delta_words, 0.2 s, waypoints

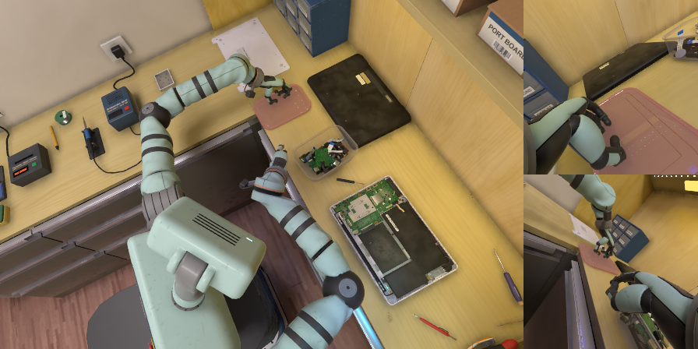R -101 933 420, -2 97 26, 34 -24 91, 0, tips 27 65 79, 24 92 102, 5 34 53. L -100 965 672, 13 95 -28, -90 0 -43, 11, tips 14 -23 89, 14 -57 91, 5 -36 62. Camera 969, -16 91 38, 99 17 0

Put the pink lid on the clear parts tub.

R right 0t501500500i500499500m500500500 L left 3 down 5 near 24 tipaway 0 open 2t500502502i499500501m500500500
